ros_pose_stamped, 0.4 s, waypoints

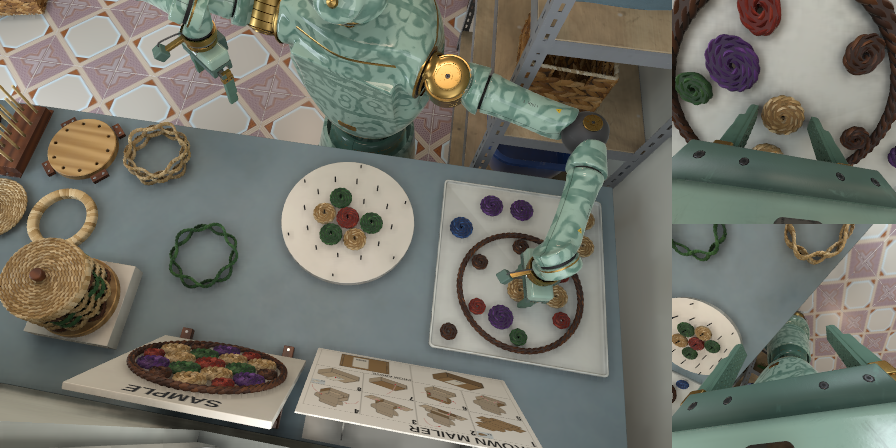R 397 -209 281, 1 0 -100, -33 -95 0, 110. L 421 599 24, 0 0 -100, -91 -41 0, 69. Base. Camera 903 377 1140, -35 -20 -92, -47 88 -1
right_pose: {position: {x: 0.3968, y: -0.2095, z: 0.2806}, orientation: {x: -0.986, y: 0.166, z: -0.003, w: 0.002}}
right_gripper: {position: 0.1100}
left_pose: {position: {x: 0.4206, y: 0.5986, z: 0.0241}, orientation: {x: -0.840, y: 0.542, z: -0.001, w: 0.001}}
left_gripper: {position: 0.0685}
base: {forward: 0.0000, left: 0.0000, turn_left: 0.000}

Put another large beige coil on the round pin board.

right_pose: {position: {x: 0.3969, y: -0.2096, z: 0.2806}, orientation: {x: -0.986, y: 0.166, z: -0.003, w: 0.002}}
left_pose: {position: {x: 0.4211, y: 0.5987, z: 0.0215}, orientation: {x: -0.840, y: 0.542, z: -0.001, w: 0.001}}
